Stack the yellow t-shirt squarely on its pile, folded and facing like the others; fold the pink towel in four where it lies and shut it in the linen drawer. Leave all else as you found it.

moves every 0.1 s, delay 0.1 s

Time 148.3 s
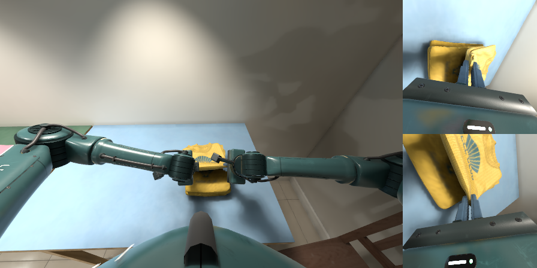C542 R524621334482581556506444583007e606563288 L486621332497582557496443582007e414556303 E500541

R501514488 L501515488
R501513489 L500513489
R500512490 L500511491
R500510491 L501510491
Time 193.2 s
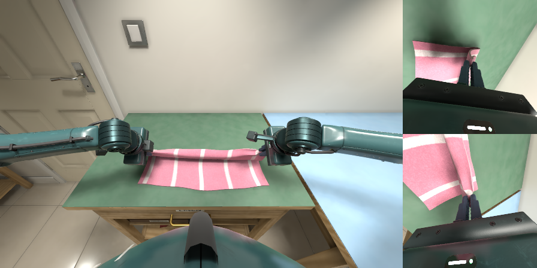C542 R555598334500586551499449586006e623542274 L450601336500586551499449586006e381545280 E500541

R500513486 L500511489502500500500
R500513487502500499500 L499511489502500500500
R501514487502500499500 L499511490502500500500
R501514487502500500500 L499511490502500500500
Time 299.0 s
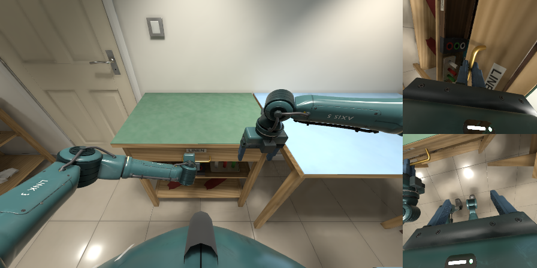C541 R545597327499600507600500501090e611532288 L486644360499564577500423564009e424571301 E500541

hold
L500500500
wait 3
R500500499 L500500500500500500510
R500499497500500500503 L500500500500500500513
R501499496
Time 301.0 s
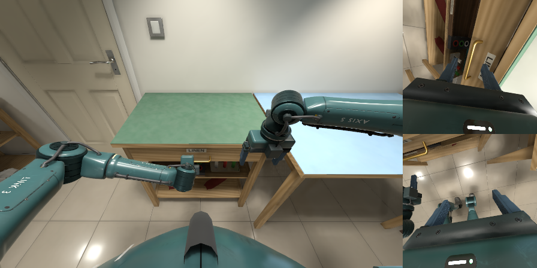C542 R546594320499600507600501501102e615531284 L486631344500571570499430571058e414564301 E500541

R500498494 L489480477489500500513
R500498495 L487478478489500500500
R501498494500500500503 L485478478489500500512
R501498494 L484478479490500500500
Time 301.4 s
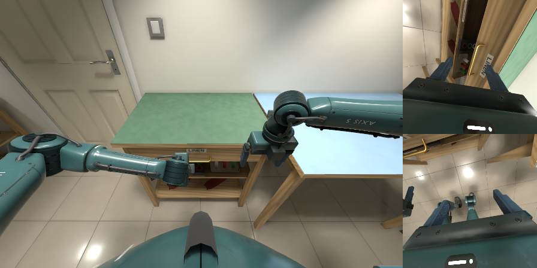C542 R546593318499600507600501501106e616531283 L481622334500581558499442581080e407557299 E500541

R501498495 L483478479490500500511
R501498496 L483478481491500500500
R501498495500500500503 L482478481491500500509
R500498495 L483478482491500500500
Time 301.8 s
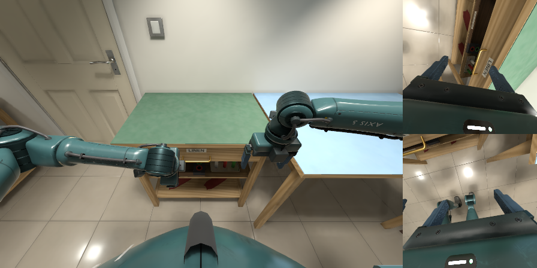C542 R547593316499600507600501501109e617531282 L474612326501588547499453588100e398550295 E500541

R500499496 L483479483492500500506e481482489
R500499497 L484481485493500500500
R501499497 L486484487494500500500
L491490492496500500500
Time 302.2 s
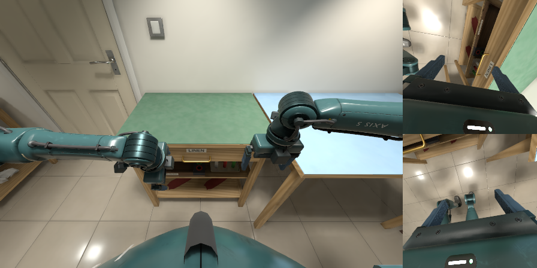C542 R547592314499600507600501501109e617531282 L467604319501593538499462593110e392545292 E500541

R500500499
hold
hold
hold
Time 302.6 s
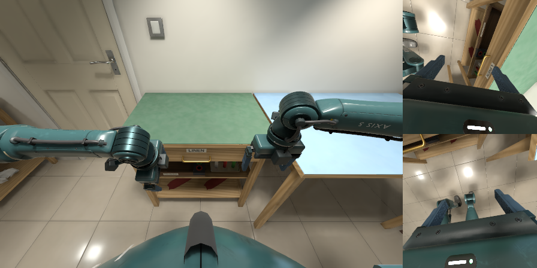C542 R547592314499600507600501501109e617531281 L465602317501594535499465594110e390543290 E500541

L500500500
hold
hold
hold
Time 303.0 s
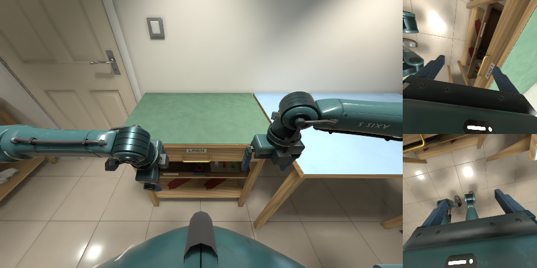C542 R547592314499600507600501501109e617531281 L465602317501594535499465594110e390543290 E500541

hold
hold
hold
hold
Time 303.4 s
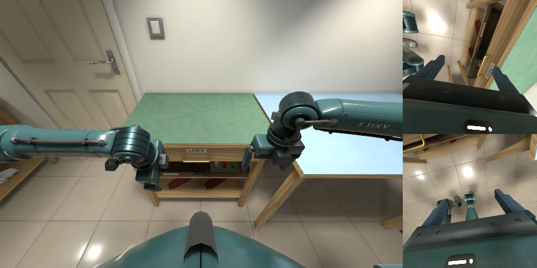C542 R547592314499600507600501501109e617531281 L465602317501594535499465594110e390543290 E500541

done
